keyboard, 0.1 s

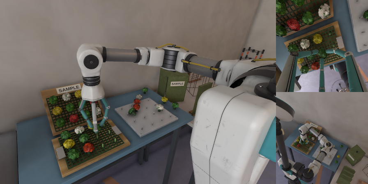R -151 444 508, 0 100 0, 96 0 -27, 29, tips 0 -21 199, 19 11 199, -18 10 199. Base. Camera 1345, 3 47 88, 100 -6 0

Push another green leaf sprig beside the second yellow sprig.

> x15
